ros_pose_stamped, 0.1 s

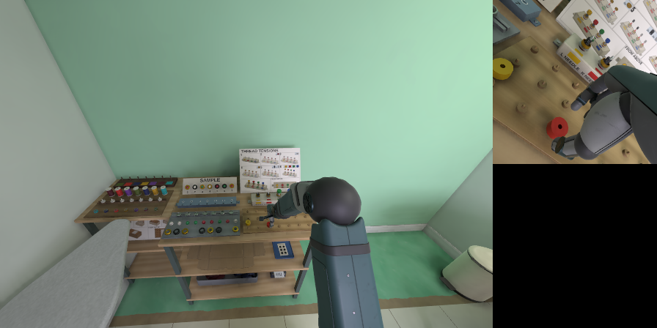R 620 103 55, 0 2 -100, 99 13 0, 29, tips 15 16 124, 15 77 126, 7 43 74. Camera 30 180 764, 85 7 -52, 8 -100 0
pose: {position: {x: 0.6204, y: 0.1029, z: 0.0547}, orientation: {x: -0.661, y: -0.750, z: -0.008, w: 0.006}}
gripper: {position: 0.0289}
thumb: {thumb_x: 0.0150, thumb_y: 0.0165, thumb_z: 0.1244}
index: {index_x: 0.0152, index_y: 0.0774, index_z: 0.1256}
middle: {middle_x: 0.0065, middle_y: 0.0434, middle_z: 0.0738}

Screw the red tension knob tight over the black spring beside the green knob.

pose: {position: {x: 0.6172, y: 0.1044, z: 0.0545}, orientation: {x: -0.651, y: -0.759, z: 0.000, w: 0.000}}
gripper: {position: 0.0294}
thumb: {thumb_x: 0.0145, thumb_y: 0.0163, thumb_z: 0.1245}
index: {index_x: 0.0152, index_y: 0.0776, index_z: 0.1261}
middle: {middle_x: 0.0058, middle_y: 0.0432, middle_z: 0.0730}
